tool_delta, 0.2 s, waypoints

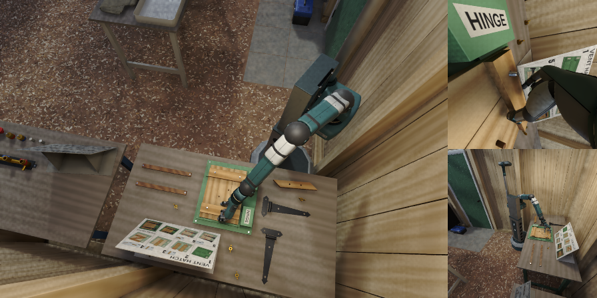R -29 1302 183, -59 80 13, -19 1 -98, 42, tips 15 8 124, 15 86 125, 6 44 72. Base. Camera 2198, -1 92 38, 100 1 0

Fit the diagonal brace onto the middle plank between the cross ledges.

R493498474499502501498t500501500i501498500m500500502 B500500500
